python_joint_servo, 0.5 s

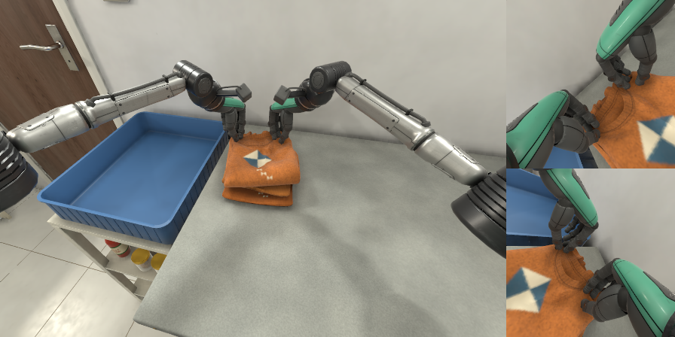R joints 83 21 -62 64 67 -63 3, 700 -51 877, -4 6 -100, 83 56 0, 8, tips 15 34 125, 21 57 126, 4 57 125, -13 55 122, -27 65 110. L joints 96 26 -86 66 77 -52 21, 708 64 875, -3 -8 -100, -92 40 -1, 1, tips 16 -36 124, 21 -52 126, 4 -52 125, -13 -52 122, -28 -53 109. Torso joints 189. Base. Head 2 32. Camera 190 3 1238, 72 3 -69, 3 -100 -1
right.servo_j([1.450, 0.369, -1.074, 1.115, 1.164, -1.103, 0.055])
right.gripper.move(0.008)
right.move_thumb(0.015, 0.034, 0.125)
right.move_index(0.021, 0.057, 0.126)
right.move_middle(0.004, 0.057, 0.125)
right.move_ring(-0.013, 0.055, 0.122)
right.move_little(-0.027, 0.065, 0.110)
left.servo_j([1.680, 0.457, -1.508, 1.158, 1.345, -0.909, 0.362])
left.gripper.move(0.001)
left.move_thumb(0.016, -0.036, 0.124)
left.move_index(0.021, -0.052, 0.126)
left.move_middle(0.004, -0.052, 0.125)
left.move_ring(-0.013, -0.052, 0.122)
left.move_little(-0.028, -0.053, 0.109)
torso.move(0.189)
base.move(0.000, 0.000, 0.000)
head.move(0.031, 0.551)

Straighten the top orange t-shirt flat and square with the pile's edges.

right.servo_j([1.425, 0.382, -1.070, 1.112, 1.164, -1.083, 0.034])
right.gripper.move(0.000)
right.move_thumb(0.015, 0.044, 0.125)
right.move_index(0.021, 0.047, 0.125)
right.move_middle(0.004, 0.047, 0.126)
right.move_ring(-0.013, 0.046, 0.122)
right.move_little(-0.028, 0.053, 0.110)
left.servo_j([1.666, 0.455, -1.512, 1.153, 1.336, -0.892, 0.363])
left.move_thumb(0.015, -0.045, 0.124)
left.move_index(0.021, -0.046, 0.125)
left.move_middle(0.004, -0.046, 0.125)
left.move_ring(-0.013, -0.047, 0.122)
left.move_little(-0.027, -0.049, 0.109)
head.move(0.034, 0.554)
